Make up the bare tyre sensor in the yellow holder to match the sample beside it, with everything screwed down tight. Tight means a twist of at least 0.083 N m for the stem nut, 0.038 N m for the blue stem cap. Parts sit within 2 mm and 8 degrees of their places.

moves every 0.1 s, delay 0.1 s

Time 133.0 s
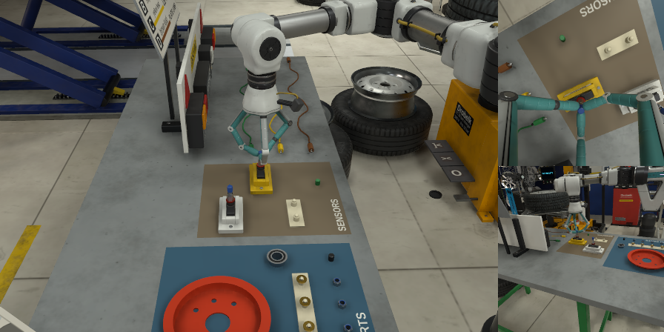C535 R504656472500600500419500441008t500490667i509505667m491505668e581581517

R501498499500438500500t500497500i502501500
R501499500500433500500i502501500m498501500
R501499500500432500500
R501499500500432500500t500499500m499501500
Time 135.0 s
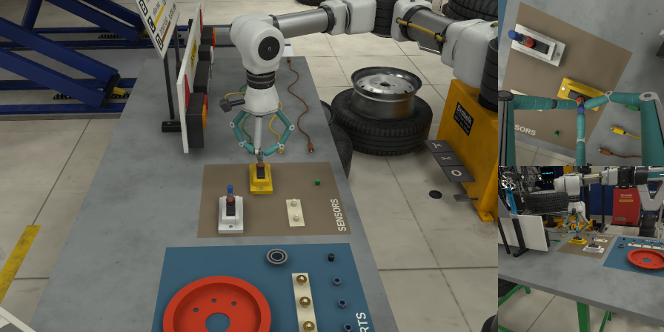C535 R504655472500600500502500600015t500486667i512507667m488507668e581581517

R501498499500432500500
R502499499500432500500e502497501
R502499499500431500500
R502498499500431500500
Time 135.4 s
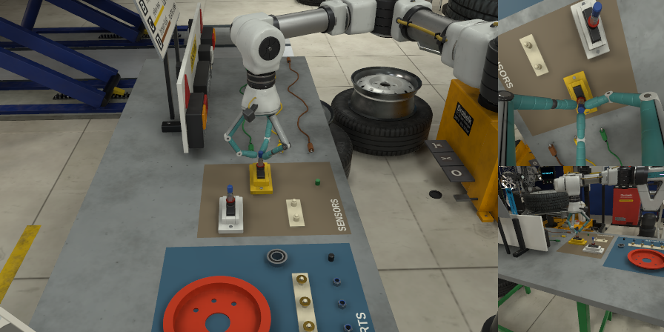C535 R504656472500600500427500569015t500486667i512507667m488507668e581581517

R501498499500432500500
R501499499500436500500
R501499499500455500500
R501499499500477500500
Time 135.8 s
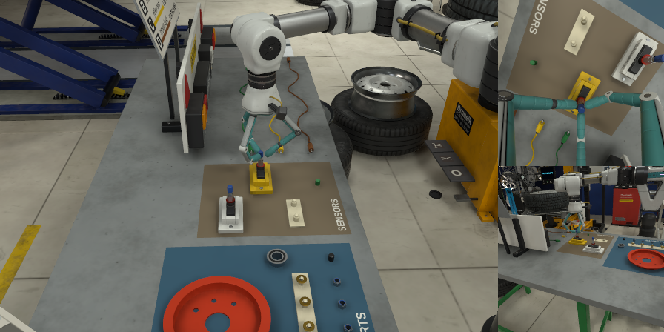C535 R504655472500600500400500495015t500486667i512507667m488507668e581580517

hold
hold
R501498499
R501498499500500500500t500503500i498499500m503498499
Rt500505500i496498500m505497499
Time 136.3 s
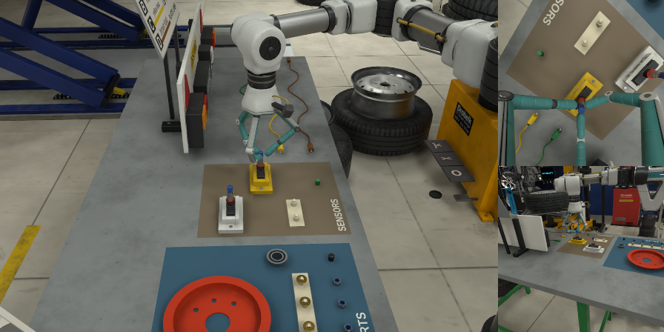C535 R504655472500600500401500483015t500486667i512507667m488507668e581580517

Rt500505500
Rt500505500i496498500m501500500
Rt500501499i498499499m502499499
Rt500503497i496497497m505497497
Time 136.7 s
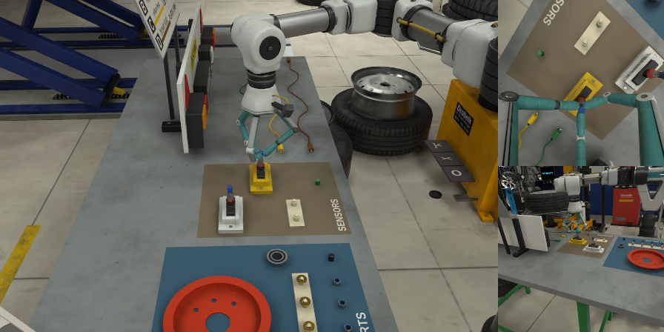C535 R504655472500600500401500483008t500491668i509506668m490506668e581580517

R501499499500504500500t500501498i497498498m504497498
R501499499500522500500m503498498
R501499499500543500500
R501499499500558500500
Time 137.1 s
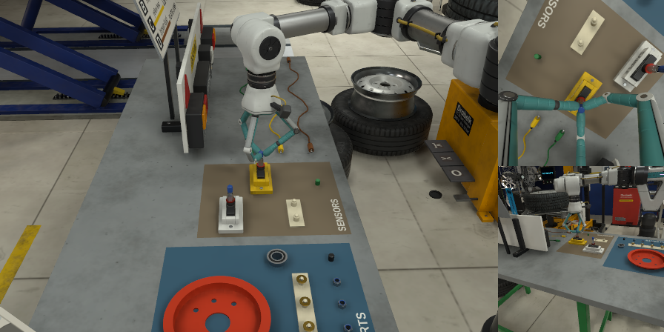C535 R504655472500600500400500497007t500490667i509505667m491505667e581581517

R501498499500564500500t500502499i497499498m503499498
R500498499500565500500t500503499m504498498e500498500
R500498499500566500500i496498498
R500498499500566500500
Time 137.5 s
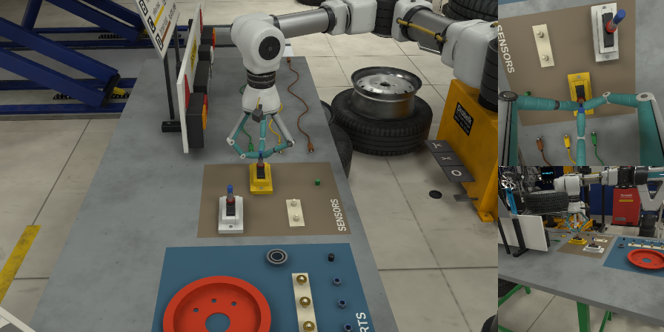C535 R504655472500600500426500568007t500491667i509505667m492505667e581581517

R501499499500566500500t500503498i496498497
R501499499501565500500
R501499499501565500500
R501498499501565500500
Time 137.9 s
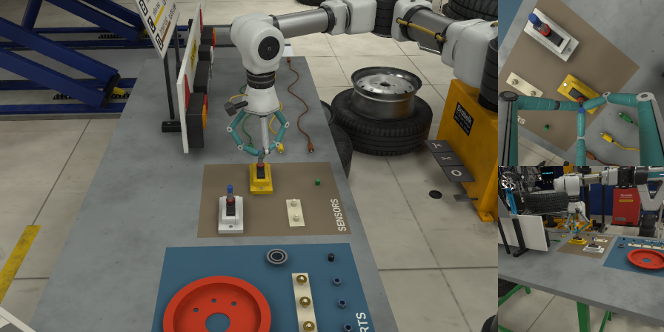C535 R504656472500600500497500600007t500491667i509505667m492505667e581581517

R501499499500566501500
R501499499500566501500e502498501
R501498499500565501500
R501498500500565500500
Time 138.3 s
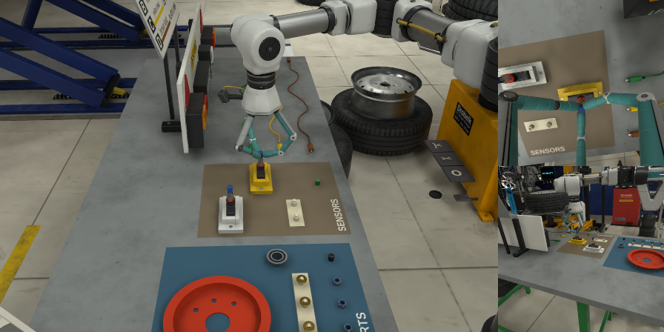C535 R504656472500600500570500572007t500491667i509505666m492505667e581581517

R501499500500565500500
R501499500500566500500
R501499499500566500500t500502499i495500498m503496498
R502498499500566500500
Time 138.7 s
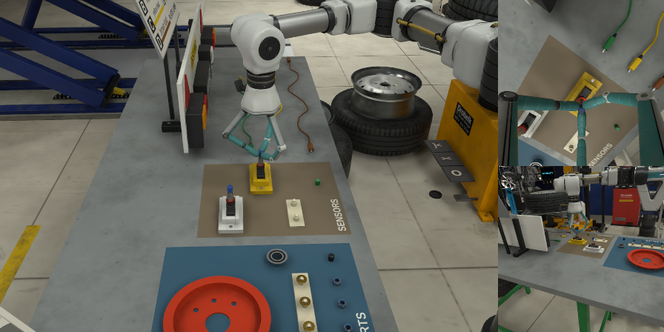C535 R504656473500600500600500500007t500491667i510504666m492506667e581581517

R502498499500565500500e500497500
R502499499500565500500t500501500i496501499m501496499
R501499499500565500500
R501499499500566500500t500502499m502496498
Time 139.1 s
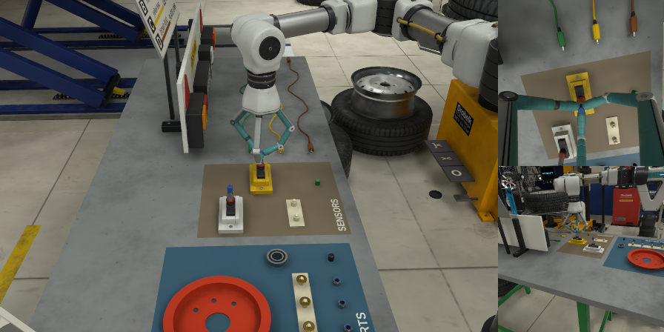C535 R504656472500600500570500429007t500490667i509504667m492506667e581580517

R501499499500562500500i496500499
R501499499500544500500i497500499
Ri496499498
Rt500502499i496500499m501497499
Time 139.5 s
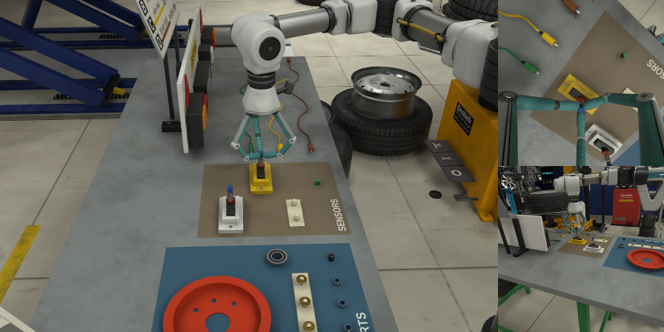C535 R504656472500600500512500401007t500490667i509505667m492505667e581581517

hold
Ri497500499
Rt500503498i496500498m503496497
Rt500505497i493498497m506494496
R501498499500504500500t500506496i492497496m507494495
R502499499500524500500
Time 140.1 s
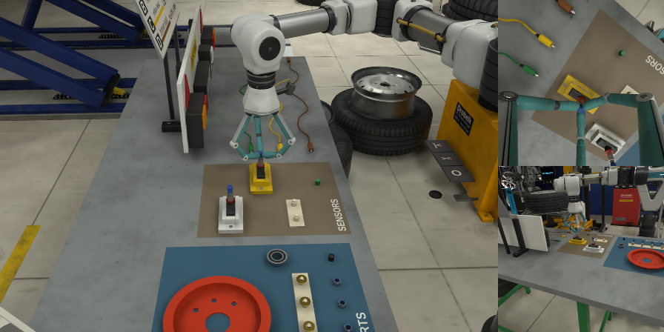C535 R504656472500600500509500400007t500491667i508505667m491505667e581581517

R502500499500546500500
R502500499500562500500i492498496
R501501499500563500500m507493495
R501501499500545500500t500506497i491498496m506492496
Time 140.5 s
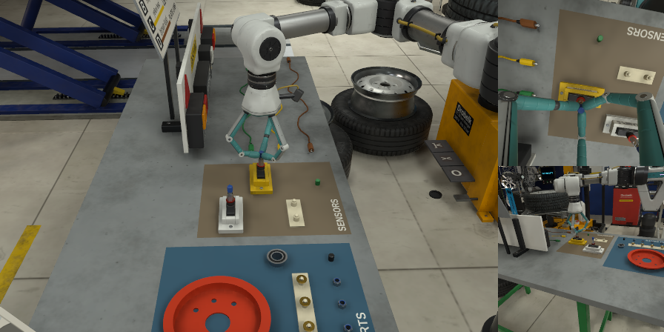C535 R504656472500600500457500410006t500491666i509504666m493506666e581581517

R501500499500523500500t500507496i489498495m507490495
Rt500508495i488498494m508489494
Rt500509495
hold
